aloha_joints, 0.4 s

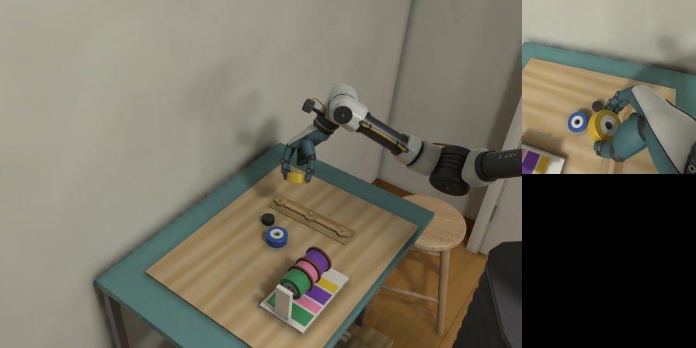R joints 33 34 85 44 -90 48, 557 -390 164, 0 60 -80, 78 -50 -38, 49, tips 15 14 124, 23 78 126, 6 79 125, -10 41 61, -21 40 56. Torso joints 386. Base. Camera 501 689 1021, 11 -78 -62, -99 -15 2
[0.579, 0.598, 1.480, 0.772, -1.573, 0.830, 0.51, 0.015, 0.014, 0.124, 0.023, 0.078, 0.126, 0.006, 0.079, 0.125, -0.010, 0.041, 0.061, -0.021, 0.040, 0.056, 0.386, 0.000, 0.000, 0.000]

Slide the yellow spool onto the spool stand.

[0.361, 0.697, 1.592, 1.198, -1.568, 1.505, 0.35, 0.016, 0.023, 0.124, 0.023, 0.073, 0.125, 0.006, 0.075, 0.125, -0.010, 0.042, 0.059, -0.021, 0.041, 0.053, 0.386, 0.000, 0.000, 0.000]
